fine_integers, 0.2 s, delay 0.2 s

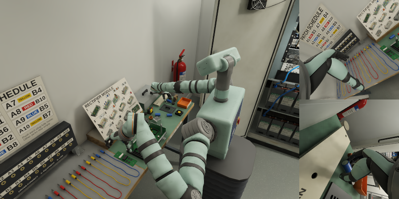R 509 -418 16, -41 7 -91, -16 -99 0, 35, tips 13 16 104, 20 63 105, 5 63 105. L 297 440 372, 0 0 -100, -99 -17 0, 81, tips 13 10 103, 18 -89 104, 3 -90 105. Base. Camera -121 825 995, 46 -69 -57, -85 -53 -4
50893,-41779,1564,-30227,2356,6638,3455,1291,1563,10445,1970,6272,10525,523,6285,10505,29726,43971,37226,23990,-20275,-33,8060,1270,1030,10332,1783,-8902,10426,344,-8951,10525,0,0,0

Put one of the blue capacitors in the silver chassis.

50893,-41779,1567,-30230,2356,6636,2115,1298,2188,10448,1970,5467,10526,521,5489,10507,29723,43989,37220,23989,-20273,-32,8060,1269,1030,10332,1784,-8902,10426,344,-8951,10525,10,-16,0
